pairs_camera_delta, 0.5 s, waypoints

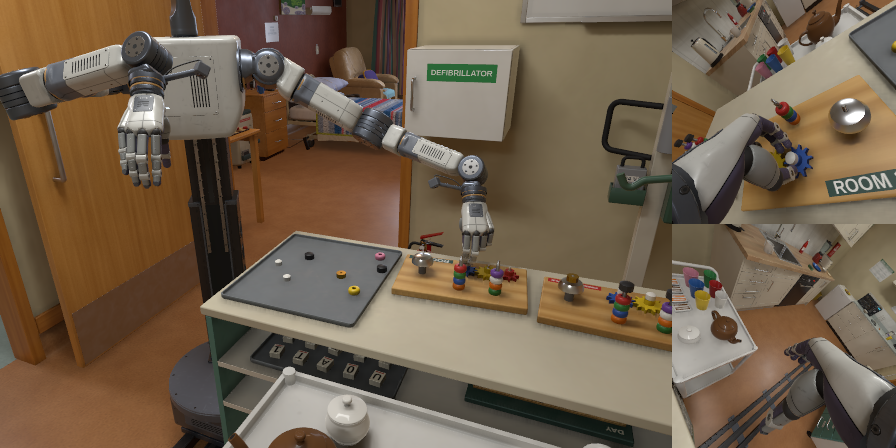R -327 -100 907, 2 92 39, 12 38 -92, 96, tips 15 -12 123, 21 106 124, 4 106 125, -13 107 122, -28 104 102. L 340 82 1260, 2 92 39, 8 -39 92, 26, tips 15 -26 125, 24 -67 125, 7 -67 125, -10 -41 64, -21 -39 59. Base. Camera 640, -2 -92 -39

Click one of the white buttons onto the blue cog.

R: position x=+0 y=+0 z=+0 | L: position x=+0 y=+11 z=+4 grip=+1 thumb thumb_x=+0 thumb_y=+0 thumb_z=+0 index index_x=+0 index_y=+0 index_z=+0 middle middle_x=+0 middle_y=+0 middle_z=+0 ring ring_x=+0 ring_y=+1 ring_z=+2 little little_x=+1 little_y=+0 little_z=+1 | base forward=+0 left=+0 turn_left=+0.0
